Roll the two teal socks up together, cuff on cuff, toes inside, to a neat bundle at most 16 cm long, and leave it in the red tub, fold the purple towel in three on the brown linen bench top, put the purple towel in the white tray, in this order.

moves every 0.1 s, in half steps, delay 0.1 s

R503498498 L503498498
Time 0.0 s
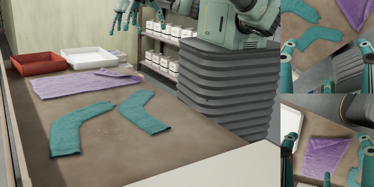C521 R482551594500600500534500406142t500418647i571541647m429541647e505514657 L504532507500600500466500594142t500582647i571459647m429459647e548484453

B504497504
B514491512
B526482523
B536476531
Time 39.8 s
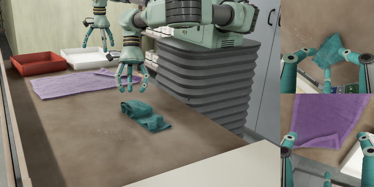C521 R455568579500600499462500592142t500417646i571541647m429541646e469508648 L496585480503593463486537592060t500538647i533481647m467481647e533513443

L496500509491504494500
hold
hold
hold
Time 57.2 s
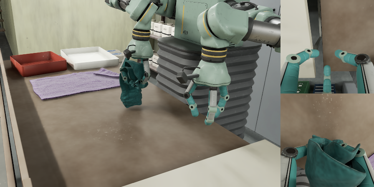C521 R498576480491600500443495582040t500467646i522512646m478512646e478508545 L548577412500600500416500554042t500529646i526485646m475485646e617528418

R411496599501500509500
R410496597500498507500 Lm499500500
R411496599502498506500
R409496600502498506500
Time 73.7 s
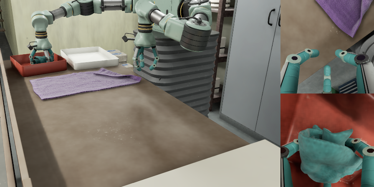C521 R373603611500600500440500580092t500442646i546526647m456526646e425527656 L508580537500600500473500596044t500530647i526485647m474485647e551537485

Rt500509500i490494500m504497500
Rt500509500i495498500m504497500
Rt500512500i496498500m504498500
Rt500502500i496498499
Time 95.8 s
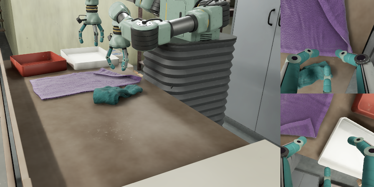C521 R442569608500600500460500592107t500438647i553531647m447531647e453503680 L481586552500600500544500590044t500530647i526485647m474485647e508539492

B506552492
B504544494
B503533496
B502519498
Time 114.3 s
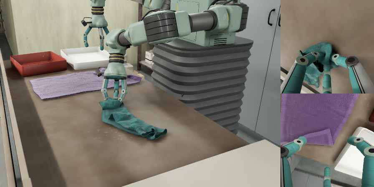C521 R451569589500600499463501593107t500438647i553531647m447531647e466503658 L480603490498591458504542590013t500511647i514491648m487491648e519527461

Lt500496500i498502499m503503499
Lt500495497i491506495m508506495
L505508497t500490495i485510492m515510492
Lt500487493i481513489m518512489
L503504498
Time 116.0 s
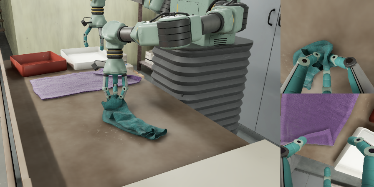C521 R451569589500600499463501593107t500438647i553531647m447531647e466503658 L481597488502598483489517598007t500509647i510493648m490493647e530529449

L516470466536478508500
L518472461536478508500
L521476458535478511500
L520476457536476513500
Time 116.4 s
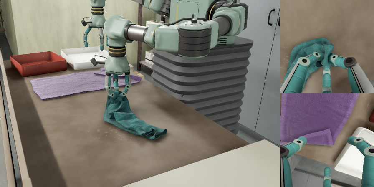C521 R451569589500600499463501593107t500438647i553531647m447531647e466503658 L483592482498600506474494596006t500509647i510493647m490493647e543532439

L522480456535476514500
L522484453535476514500
L524490452533478515500
L524492452532478517500
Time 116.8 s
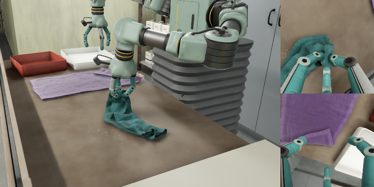C521 R451569589500600499463501593107t500438647i553531647m447531647e466503658 L487588475487595527461470587006t500509647i511494647m490493647e559538432

L523496455532478517500
L523498457532476520500
L521504458532476520500
L522508460530476521500
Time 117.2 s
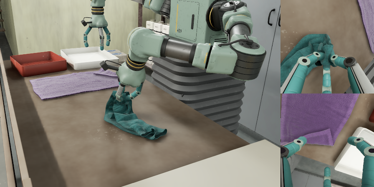C521 R451569589500600499463501593107t500438647i553531647m447531647e466503658 L490587466472586543454448572006t500509647i511494647m491493647e576543429

L521512463528478522500
L519514467529478524500
L517518470528478525500
L515520474528476525500
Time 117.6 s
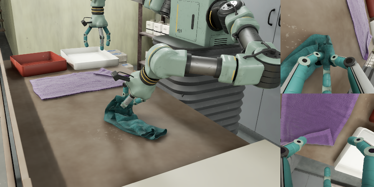C521 R451569589500600499463501593107t500438647i553531647m447531647e466503658 L493589460454571553454430554006t500509647i511494647m491493647e591548428

L513524480524476527500
L512524485524478527500
L510524489520480525500e544544522
L507522493518482522500
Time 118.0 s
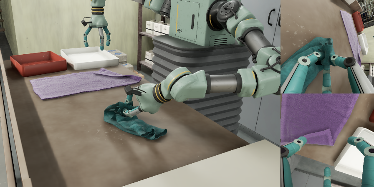C521 R451569589500600499463501593107t500438647i553531647m447531647e466503658 L495593455435553555460415535006t500509647i511494647m491493647e603554431

L505518497513486518500
L503514498511490514500
L502506499505494508500
hold
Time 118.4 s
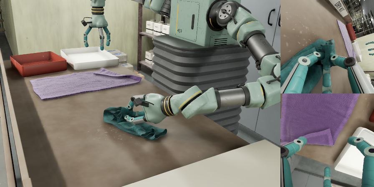C521 R451569589500600499463501593107t500438647i553531647m447531647e466503658 L496596454424539553468408522006t500509647i511494647m491493647e609561434

hold
hold
hold
L506496501t500491495i486507492m511509493
L507496500499500498500t500506499i500499497m497501498
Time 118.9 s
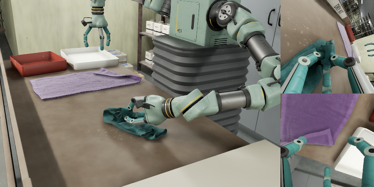C521 R451569589500600499463500593107t500438647i553531647m447531647e466503658 L496597454423537552469407521006t500509647i511494647m491493647e609561435

L508496497498500497500t500518499i516490499m482492500
L506496498t500522500i522487500m477488500
L506496498498498497500t500525499i521487500m478487500
L509496499497498495500t500514500i511493500m489493500
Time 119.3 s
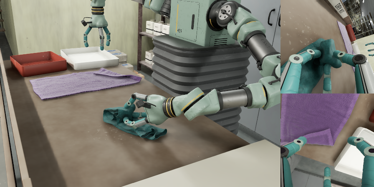C521 R451569589500600499463500593107t500438647i553531647m447531647e466503658 L497597453424539552468408522043t500529647i526485647m474485647e610560434

L515494493494500490500t500506500m496498500
L520490490490500485500
L527486483483500477500t500499500
L532480483476502470500
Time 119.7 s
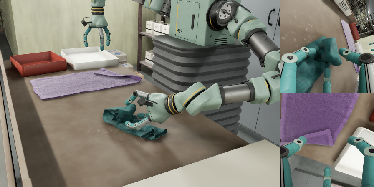C521 R451569589500600499463500593107t500438647i553531647m447531647e466503658 L499596451427547549461412526061t500539647i533481646m467481647e611556433

L528472485471502469500
L521466489468504468500
L511460495466506472500
L504456500464508473500
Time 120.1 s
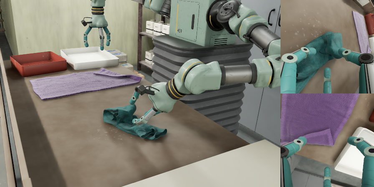C521 R451569589500600499463500593107t500438647i553531647m447531647e466503658 L504592448439568540446427542060t500538646i533481646m467481647e611545430

L499458506463510476500
L492462510463510476500
L485468514463510476500
L481476519464510473500
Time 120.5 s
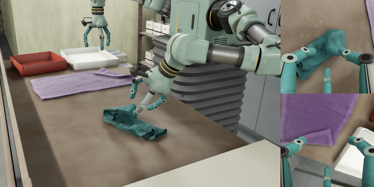C521 R451569589500600499463500593107t500438647i553531647m447531647e466503658 L504586449453585526439448559060t500538646i533481646m467481647e603541428

L477482524466512472500
L475488528466512472500
L471494530467512471500
L471498533467512471500
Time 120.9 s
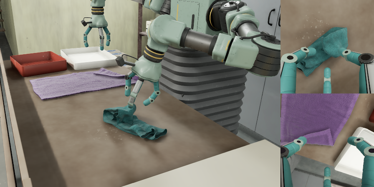C521 R451569589500600500463500593107t500438647i553531647m447531647e466503658 L500583452470595508437474573060t500538646i533481646m467481647e586539427

L469500534469512470500
L467500535469514470500
L467500535469514470500
L467500535469514470500
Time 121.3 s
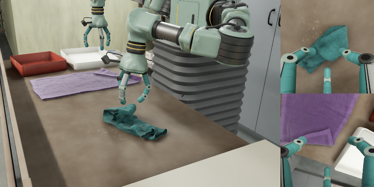C521 R451569589500600499463500593107t500438647i553531647m447531647e466503658 L494584458489599491441501581060t500538646i533481646m467481647e565534430

L468500532471512469500
L468502532474512469500
L471502530476512470500
L477502527480510475500e417460559
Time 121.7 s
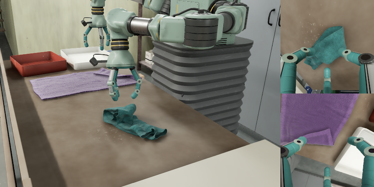C521 R451569589500600499463501593107t500438647i553531647m447531647e466503658 L488584463508596473450527582060t500538646i533481646m467481647e544525438

L482500521483508480500e433462554
L488500515489506486500e449474544
L494500509494502490500e473496524
L499496503498500497500e488502510
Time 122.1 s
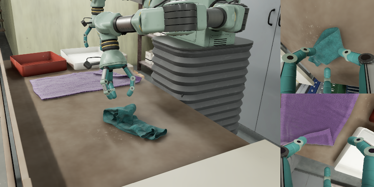C521 R451569589500600499463501593107t500438647i553531647m447531647e466504658 L485585467518591463459541581060t500538646i533481646m467481647e532519448

L502498499e496502505
hold
hold
hold
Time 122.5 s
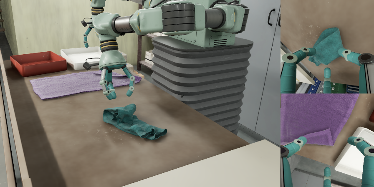C521 R451569589500600499463501593107t500438647i553531647m447531647e466504658 L485585467519591462459542581060t500538646i533481646m467481647e530519449

hold
hold
L503500498
L505500497
hold
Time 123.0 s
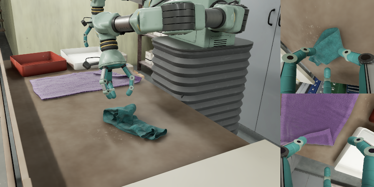C521 R451569589500600499463501593107t500438647i553531647m447531647e466504658 L484585467519591462459542581060t500538646i533481646m467481647e530518449

hold
hold
L511496491502490506500i499501500m501500500
L519496481503478512500t500496499i495503499m506503499
L529494470503468517500t500499500i500501500m501500500
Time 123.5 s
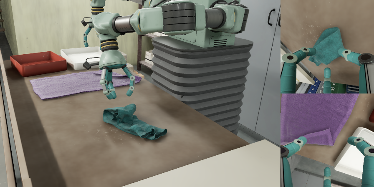C521 R451569589500600499463501593107t500438647i553531647m447531647e466504658 L485585466519591463457542580060t500538646i533481646m467481647e531519448

L531494466505464518500i500500501
L533494465505460518500i501499501
L533494465506460520500
L533494465505458518500
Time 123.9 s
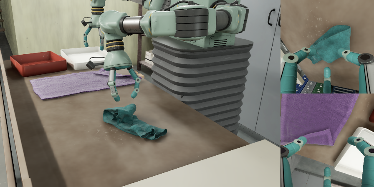C521 R451569589500600499463501593107t500438647i553531647m447531647e466504658 L490584461516594469436534569057t500537646i532482647m468482646e540521441

L533494465506458517500
L533494465506458517500
L533496465508458516500
L531498466507458515500
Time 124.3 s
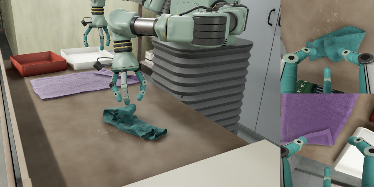C521 R451569589500600499463501593107t500438647i553531647m447531647e466504658 L495584455512596476417523551058t500537646i532481647m468481646e550524435

L530502469507458515500
L530504469509458514500
L530508469507458512500e547532485
L529510470509458511500e548534486
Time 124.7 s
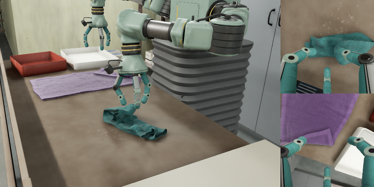C521 R451569589500600499463501593107t500438647i553531647m447531647e466504658 L501584449508598484404512527058t500537646i532481647m468481646e561528431

L530514472509458511500
L528518473509458511500
L528522473509456511500
L526528474510456508500
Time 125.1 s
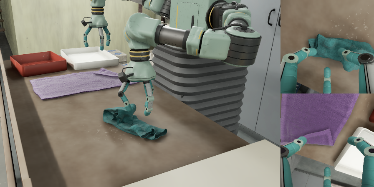C521 R451569589500600499463501593107t500438647i553531647m447531647e466504658 L506587443504600492400504500058t500537646i532481647m468481646e570534428

L526534474510458508500
L520550480509468506500
L515562486507476503500
L508560495
